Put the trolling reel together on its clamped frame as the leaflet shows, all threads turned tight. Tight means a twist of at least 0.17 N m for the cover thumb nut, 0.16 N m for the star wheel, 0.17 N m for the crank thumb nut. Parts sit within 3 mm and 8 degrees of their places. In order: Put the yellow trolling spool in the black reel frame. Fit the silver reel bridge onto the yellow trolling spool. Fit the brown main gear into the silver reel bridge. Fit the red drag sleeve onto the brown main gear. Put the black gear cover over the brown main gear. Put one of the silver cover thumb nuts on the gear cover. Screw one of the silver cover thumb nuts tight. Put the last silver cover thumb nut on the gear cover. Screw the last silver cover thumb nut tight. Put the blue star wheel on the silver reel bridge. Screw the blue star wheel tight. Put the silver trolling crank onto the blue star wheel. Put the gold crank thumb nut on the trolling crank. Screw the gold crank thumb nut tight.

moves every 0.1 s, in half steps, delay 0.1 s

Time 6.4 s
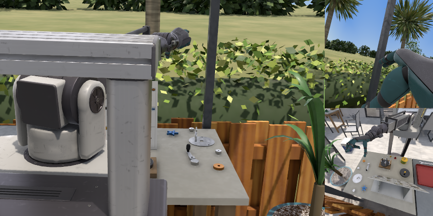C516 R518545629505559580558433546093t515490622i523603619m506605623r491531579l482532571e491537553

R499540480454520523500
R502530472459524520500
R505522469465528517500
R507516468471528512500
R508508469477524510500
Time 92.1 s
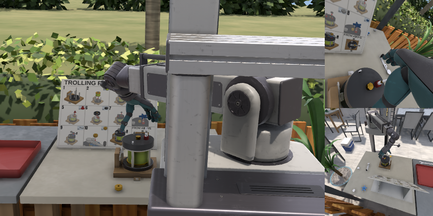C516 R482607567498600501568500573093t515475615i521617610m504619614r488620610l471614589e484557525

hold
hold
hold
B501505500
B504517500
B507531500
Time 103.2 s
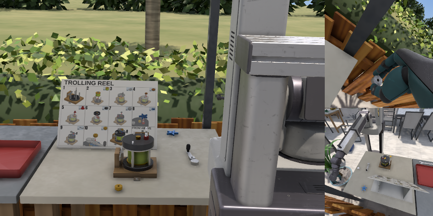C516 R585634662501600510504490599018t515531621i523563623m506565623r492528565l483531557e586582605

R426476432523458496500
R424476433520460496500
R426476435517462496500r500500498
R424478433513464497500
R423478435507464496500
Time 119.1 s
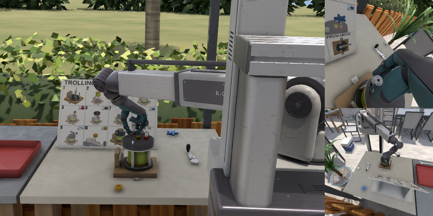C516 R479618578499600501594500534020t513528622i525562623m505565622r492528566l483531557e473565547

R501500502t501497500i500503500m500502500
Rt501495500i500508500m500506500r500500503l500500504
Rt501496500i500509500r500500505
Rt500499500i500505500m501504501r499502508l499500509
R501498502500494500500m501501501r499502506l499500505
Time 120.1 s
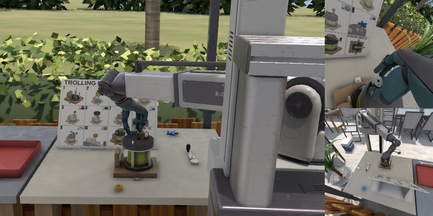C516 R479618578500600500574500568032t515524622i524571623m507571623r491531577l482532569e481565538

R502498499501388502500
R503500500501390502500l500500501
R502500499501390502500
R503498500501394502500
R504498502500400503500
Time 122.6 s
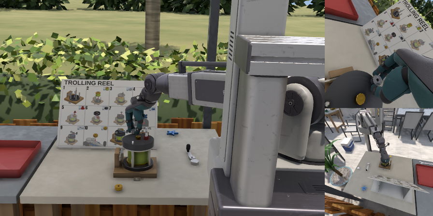C516 R479618577500600499444501583016t513530622i524561623m505561622r492528569l484530559e513564537

R497498500503606500500t506512496i498492498l500501499
R497498503502610499500t506511497i499494498m500496498r500500497
R498498504500610500500t506510497r500500497
R500498503500610500500
R500498503499608498500t503506498i499497499m500497499r500500499
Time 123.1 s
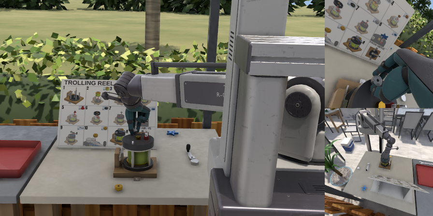C516 R479618577499600500541500591017t514529622i524561623m506562622r492528565l483531556e490565534

R498498504499608498500t500501500i499500500m500499500r500500501
R498498504499590498500t499500500m500501500
R498498504499552498500t500499500i500501500
R500498503499498498500t500499500m500500499
R501500502499442498500t500498500i500501500
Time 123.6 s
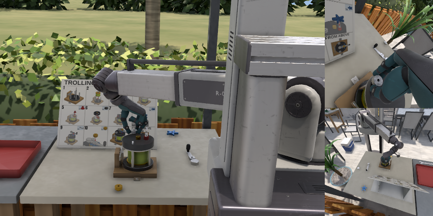C516 R478618578499600501595500532020t514528622i524562623m506565623r492528566l483531557e472565548

R500500500499404498500t500495500i500504500m500503499
R500498497500392500500t501495500i500508500m500506500r500501505l500500506
R500498497501390502500t501497500m500506501r500501506l499500505
R502500499503390500500t501500500m500503501r500501504l499501509
R503500500503390500500r500501503l499501506
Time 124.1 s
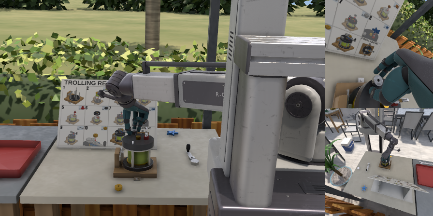C516 R478618577500600500542500591031t514523622i524570623m506570622r492529570l483531561e488565534

R503500500501390502500m501500500r500501503
R503498500501394502500r499501503l500501502
R504498502501400502500r499501503l500501502
R505498503500400503500r499501503l500501502
R504500505500398503500
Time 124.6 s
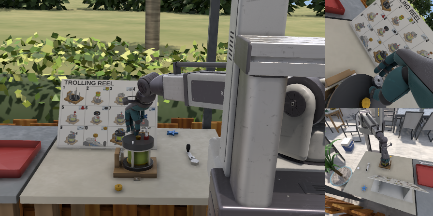C516 R478618577501600500453500588032t515524622i524571623m507571623r492530575l482532567e512565536

R503500503500396503500l500500501
R503500503498392501500l500500501
R501498504498390501500t500502500i500499500m500498500l500500503
R500498503496392501500t500505500i500496500m500495500
R503500503497390500500
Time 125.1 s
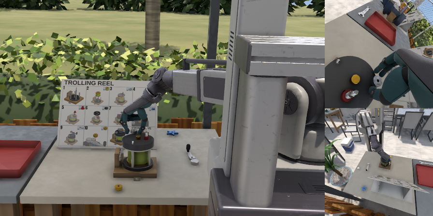C516 R478618577500600502400500501031t515525622i524571623m507571623r491531578l482533569e518565558

R503500503497390500500t500501500i500496500m500495500
R501500504497410500500t500499500i500496500m500495500
R500500503497490500500i500496500
R501498502497568500500t500505499i500499500l501500500
R504496499497602500500t502518495i499494498m499494497r501499497l501499498
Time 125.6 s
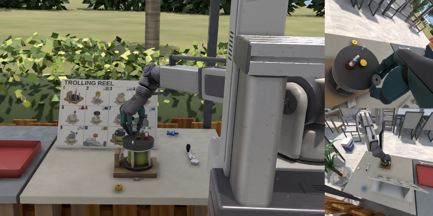C516 R478618577499600502428500431023t515526622i524565623m507563623r491531578l481532570e509565576

R503498500498610501500t503528489i498488496m499488494r501499496l502499496
R500498500500610503500t505529488i498487496m499487494r500499496
R502498499501608502500r500499496l502500496
R500498497501606502500r500499496l502500496
R499496498501604502500t506525490i498489497m500489495r500499496l501499496
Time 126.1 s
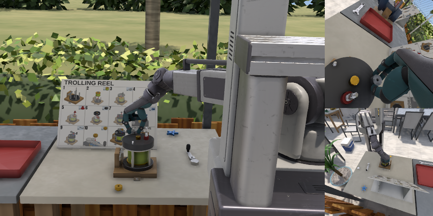C516 R479618577501600500404501528016t512530621i523562622m506561622r492530574l483531566e519565552

R499496498501600502500t507523491i498490497m500490496r500499496l501499496
R497498500501600502500t507519493i499492498m500492497r500499496l500499496
R497498500501602502500t507516494i499493498m500493497r500499496
R497498500503604500500t506515495i499494498m500494497r500499496l500500498
R496498501502608499500t506513496i499494499m500493497r500500496
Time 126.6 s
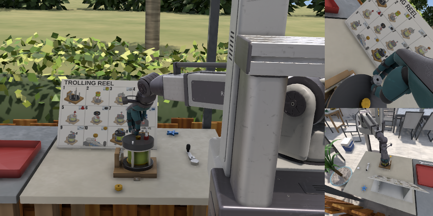C516 R479618577500600499469501595017t513530621i524563622m506562622r492528569l483530559e508565534

R495498504502610499500t506515495i499492498m499491496l500501499
R497498505500610500500t507518494i499490498m499490496r500500497
R498498504500610500500t506516495i499493498m500492497r500500498
R500498506499612498500t502507498i499497499m501497499r500500499
R500498506499608498500t500499500i500501500m501501500r500500501l500499501
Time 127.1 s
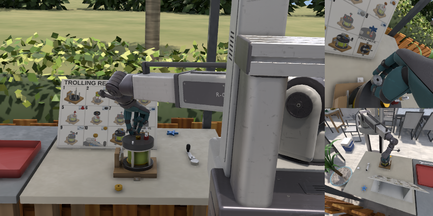C516 R479618577499600500556500583017t513530622i524562623m505562622r492528565l483531557e483565537

R500498506499574498500i500501500m500501500
R500498506499536498500t501499500i500501500
Ri500502500m500500499
R501500502499504498500t500498500i500503500m500501499
Rt501495500i500506500m500505499r500501502l500500502
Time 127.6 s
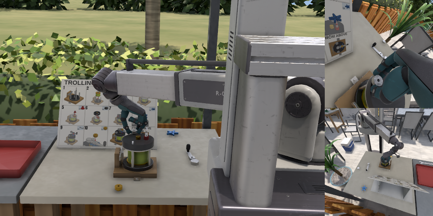C516 R479618578500600501595500530021t512528622i524564622m506565623r492528566l483530558e472565548

Rt502496500m500506500r500501506l501499505
R501498502500496500500l500501508
R501498502498462501500r500500505
R501500502498420501500t501500500i500501500r499501503l500501504
R502498499500396500500r499501503
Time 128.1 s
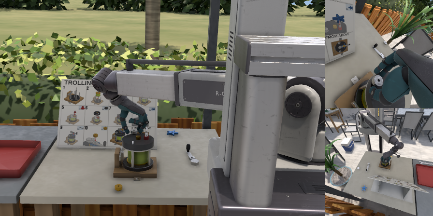C516 R478618578500600500594500534031t514524622i524570622m506571622r492529572l483530564e473565546

R500498497502390499500l500501503
R500498497502390499500r500501502
R502500499500390500500r500501502
R503500500500392503500l500501502
R503498500500390503500l500501502
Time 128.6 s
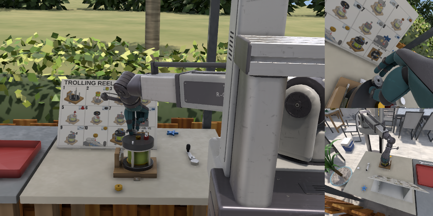C516 R478618577502600499515501599032t515524622i524571622m506572622r491531577l482531568e495565533

R504498499501392502500l500501502
R504498502501396502500
R504498502500400503500
R503500503498398501500
R503500503498396501500t500503500m500498500
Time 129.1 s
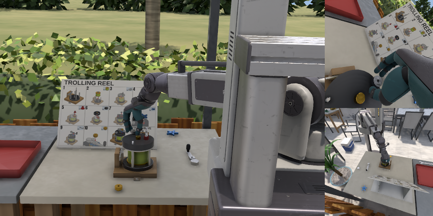C516 R478618577503600500431502573032t515524622i524571622m506572622r491531578l482532570e515564541

R503500503497392503500t500504500i500496500m500494500l500500501
R503498503496390501500t500504500i500493500m500491500
R503498503496388501500t500504500i500492500m500496500
R503498503497438503500t500499500i500498500m500496500
R501500502498526501500i500498500
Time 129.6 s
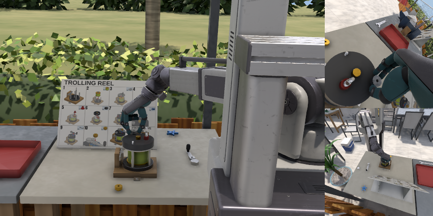C516 R478618577501600502404502471022t515527622i524565623m506564622r491531578l482532570e515564566

R502500499498586501500t501510497i499498499m500496498r500500498l501500500
R503498500498606501500t503525491i498490497m499490495r500499496l501500497
R501498502501608502500t504535484i498485495m499484492l501499496
R498498501501604502500t505533484i498485495m499483492r500499496l502499496
R498498501501602502500i498485495r500499496l502499496
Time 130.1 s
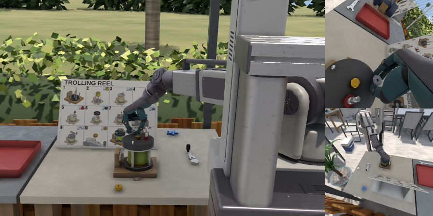C516 R478618577502600500404502526017t515530621i523562622m506562622r491531576l482532568e518564550

R498498501503602500500t505531486i498486496m499484493r500499496l501500496
R498498501503604500500t505527488i498488496m500486494r500499496l501499496
R498498501503606500500t505524490i498490497m500489495r500499496l501499496
R500498503503608500500t505519493i498492498m501491496r500499496
R500498503503608500500t504516494i499493498m500492497r500499496l500500498
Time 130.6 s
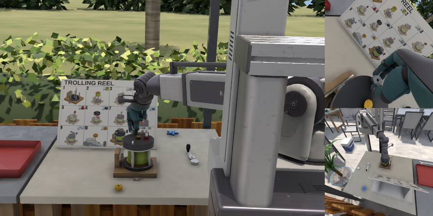C516 R478618577501600499478501598016t513531621i524561622m506562622r492529571l484530561e505564533

R498498504502610499500t504514495i499494498r500499496
R500498506502608499500t503512496r500500496l500501499
R501498504500610500500t502508498i499497499m500495498r500500498
R501498504499610498500t501502499i500499500m500499499r500500501l500500501
R501498504499594498500t501500500i500501500m500501500r500500502
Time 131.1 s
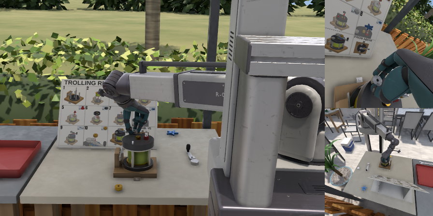C516 R479618577499600500571501570017t514530621i524562622m506563622r492528566l483531557e481565539

R501498504499556498500t501500500
R500498503499504498500t501500500i500501500m500501500
R498500501499448498500t500500499i500502500
R500500500499408498500t500496499i500504500m500503499
R502498499500392500500t501494500i500507501m500506500r500501503l500501504
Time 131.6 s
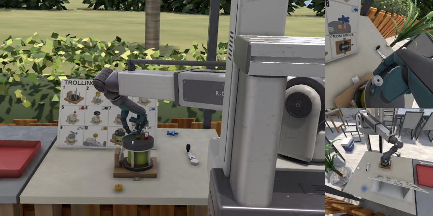C516 R478618578500600500591500541021t514529621i524563622m506566623r492528568l483530559e475565544

R502498499500390500500t501496501m500505500r500502505l500500505
R502500499500388500500r500502506l500500506
R502500499501390502500r499502505l499501507
R503498500501390502500
R503498500501394502500r500501503l499502504
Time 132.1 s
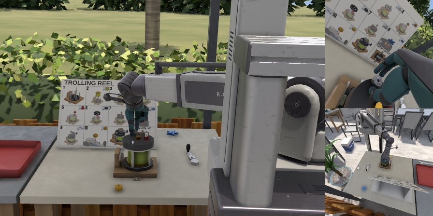C516 R478618577502600499503501600032t515524622i524570623m506572623r492530575l483530566e498564532

R504500502500398503500
R504500502500400503500r500500501l500501502
R503498503500400503500l500500502
R503498503498396501500t500502500i500498500m500499500
R503500503498394501500t500505500i500494500m500496500
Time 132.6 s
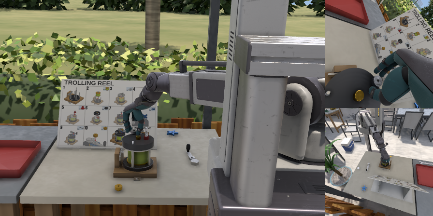C516 R478618576502600501425501566032t515524622i524570623m506572623r492531578l482532570e516564543

R503500503497392503500m500492500
R503500503496390501500t500504500i500494499m500496500
R501500504496406501500t500499500i500496500m500496500
R500498503497482500500t500504499m500499500r500500499
R501498502498562501500t501516495i499493499m500494498r500499497l501500498
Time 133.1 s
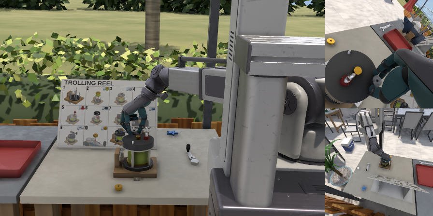C516 R478618577501600502406501465022t515527622i524563623m506565623r491531579l482532571e515565567

R503498500498600501500t503529488i498487496m499488494r500499496l502499496
R500498500498606501500t506532485i497485495m499487493r500499496
R500498500501606502500t506527488m500490495r500499496l502499496
R500496500503606503500t506527489m500490496r500499496l502499496
R498496501503602503500t506526490i498485496r500499496l501499496
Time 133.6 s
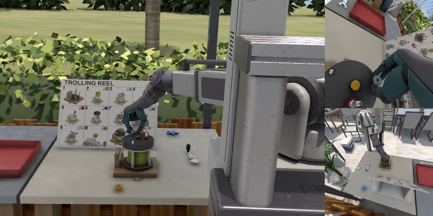C516 R479618577502600500410502545016t513531621i523561622m505562621r492530575l483531566e518564547

R498498501501604502500t506523491i498487496m500490496r500499496l501499496
R498498501503606500500t506519493i499490497m500492497r500499496
R498498501502606499500t506515495i499492498m500494498r500499496l501500498
R497498503503610500500t506512497i499494499m500496499r500499496l500501498
R498498504503612500500t506509498i499495499m500497499r500499496
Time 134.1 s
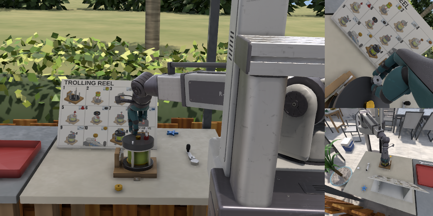C516 R479618577500600499487501599016t512531621i524561623m506563622r492528569l484529560e503564533

R500498503502612499500t506509498r500500496l500501499
R501498504499608498500t505508498i499496499r500500498l500501499
R501498504500608500500t501503499i499498499m500498499r500501500l501500500
R501498504500608500500t499500500i499500500m500501500r500500501l500499501
R500498503499576498500t499500500i500501500r500500501
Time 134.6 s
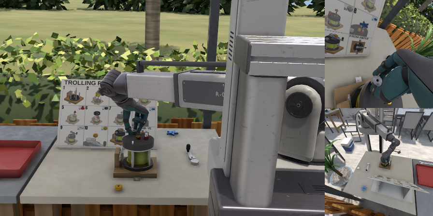C516 R479618577499600500571501570017t514530622i524561623m506563622r492528566l483531557e479565540

R500498503497536497500t500499500l500500501
R501500502499512498500i500501500m500500499
Rt500497499i500502500m500501499
Rt501495500i500509500m500506500r500500502l500500502
Ri500509500m500507501r500500503l500501505
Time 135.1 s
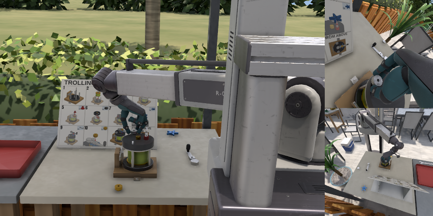C516 R478618578500600501595500531022t513528622i524564623m506566622r492528568l483530558e472565548

Rt502498500i500506500m500505501l500500505
R503498503500498500500i500501500m500501500r499503506l499501508
R501498502500464500500t501500500m500499500r499502506
R500500500500420500500r499502505l500501505
R502500499500396500500
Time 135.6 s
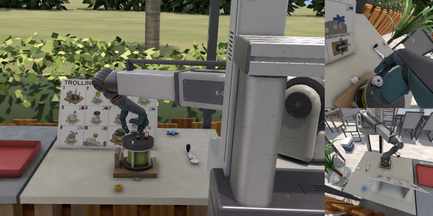C516 R478618578500600500591500541033t514524622i524571623m506572623r491530575l482531567e473565546

R502498499502390499500r500501501l500501502
R502498499502390499500l500501502
R502500499501392502500
R503500497501390502500
R504500499501390502500
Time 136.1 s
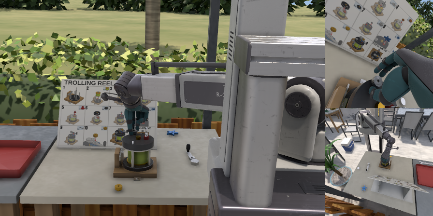C516 R478618577501600500514500599032t514524622i524571623m506571623r491531578l482532570e495565532

R504498502501392502500
R504498502500400503500
R504498502500400503500
R504498502500398503500
R503500503500396503500
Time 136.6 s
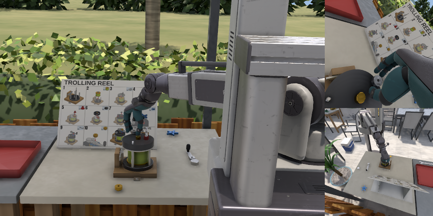C516 R478618577502600501425501566032t514524622i524571623m506571623r491531578l482532570e516564541

R503500503498394501500
R503500503498390501500t501503500i500496500m500497500
R503500503497388500500t501505500i500495500m500495500
R503500503497390500500i500495500
R503498503497390500500t500504500i500495500m500495500
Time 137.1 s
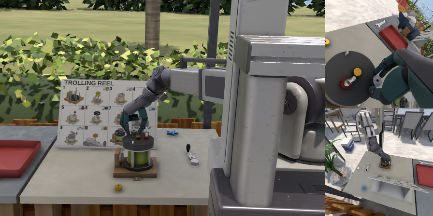C516 R478618577500600502404501471027t515526622i524568623m506569623r491531578l482532570e516565565

R503498503497440500500t500499500i500496500m500495500
R500498503496528501500t500504499i500498500m500499500
R502500499497586500500t501514495i499494498m500496497r500499496l501500498
R503498500498606501500t502522492i498491497m500492496l502499496
R503498500500610503500t504523491i498490497m500492496r500499496
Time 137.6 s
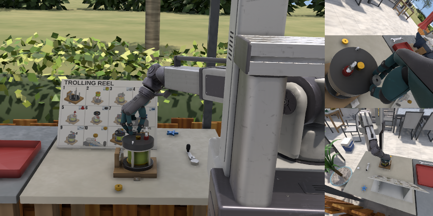C516 R478618577500600501410501456019t514529621i524563623m506563622r491531577l482532569e514565570

R500498500501608502500t505526489i498487496m500490496r500499496l502499496
R500496500501608502500t505529487i498485496m499488495r500499496l501499496
R500496500501606502500i498484495m499487494r500499496l501499496
R499496498501604502500t505527488i498485496m499488495r500499496l501500496
R497496500503600503500t505525490i498486496m500489496r500499496
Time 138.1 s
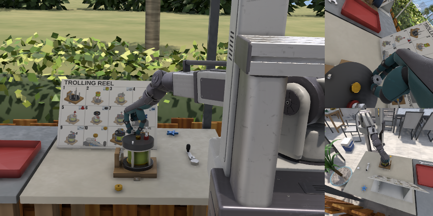C516 R479618577501600500416501554016t514531621i524562623m505562621r492530572l483530562e518565545

R498498501503598500500t505522491i498488496m500490496r500499496l500500498
R498498501502602499500t505519493i498490497m500492497r500499496l500500498
R497498503502608499500t505516494i498492498m500493497r500500496
R498498504503610500500t505514495i498492498r500500496l500501499
R498498504503610500500t505513496i498493498m500494498l500501499
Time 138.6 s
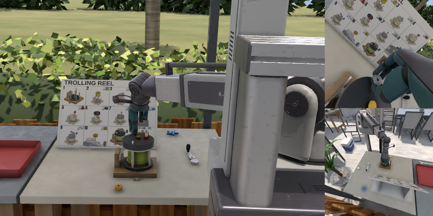C516 R479618577500600499496501600016t514531621i524562623m505563622r492528567l483530558e501565532

R500498506500610500500t505515495i498492498r500500497
R500498506499608498500t503511497i499494499m500496499r500500499
R501498504499608498500t501503500i500499500m500499500r500500501
R501498504499598498500t500500499i501500500m500501500
R501498504499560498500t500500499i500501500
